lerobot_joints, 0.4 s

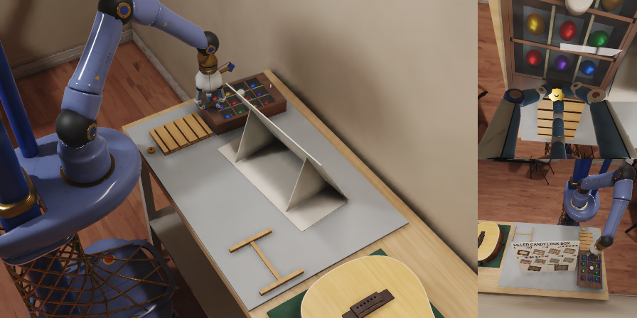R joints -33 40 -31 101 28 47 104, 530 81 80, 0 1 -100, -44 -90 -1, 18, tips 0 -18 146, 15 7 145, -13 10 145. Torso joints 531. Base. Camera -215 -1237 1441, 37 57 -73, 84 -55 0
{"j1.pos": -32.7, "j2.pos": 40.2, "j3.pos": -31.3, "j4.pos": 100.6, "j5.pos": 28.0, "j6.pos": 47.0, "j7.pos": 103.7, "grip.pos": 13, "thumb_x.pos": 0.0, "thumb_y.pos": -17.9, "thumb_z.pos": 145.7, "index_x.pos": 14.6, "index_y.pos": 7.4, "index_z.pos": 145.4, "middle_x.pos": -13.4, "middle_y.pos": 9.8, "middle_z.pos": 145.4, "t1.pos": 531.2, "forward.pos": 0.0, "left.pos": 0.0, "turn_left.pos": 0.0}

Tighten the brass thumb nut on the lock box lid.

{"j1.pos": -35.3, "j2.pos": 41.1, "j3.pos": -35.0, "j4.pos": 100.6, "j5.pos": 31.2, "j6.pos": 48.0, "j7.pos": 117.1, "grip.pos": 2, "thumb_x.pos": 0.0, "thumb_y.pos": 4.1, "thumb_z.pos": 132.9, "index_x.pos": -7.5, "index_y.pos": -8.2, "index_z.pos": 128.6, "middle_x.pos": 7.7, "middle_y.pos": -8.2, "middle_z.pos": 129.4, "t1.pos": 531.4, "forward.pos": 0.1, "left.pos": -0.1, "turn_left.pos": 0.0}
